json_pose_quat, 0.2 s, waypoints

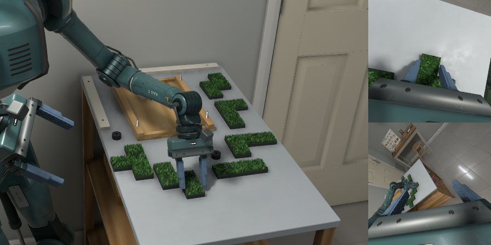R 332 -337 368, 70 40 -59, 18 -90 -40, 110. L 515 88 27, 22 -38 -90, -87 -50 0, 47. Base. Camera 690 -1178 1001, -14 84 -53, 98 21 7
{"right": {"position": [0.332, -0.337, 0.368], "rotation": [0.225, -0.893, 0.000, -0.391], "gripper": 0.110}, "left": {"position": [0.515, 0.088, 0.027], "rotation": [0.113, 0.843, -0.488, 0.197], "gripper": 0.047}, "base": [0.000, 0.000, 0.000]}

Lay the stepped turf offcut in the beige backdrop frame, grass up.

{"left": {"position": [0.515, 0.088, 0.039], "gripper": 0.037}}
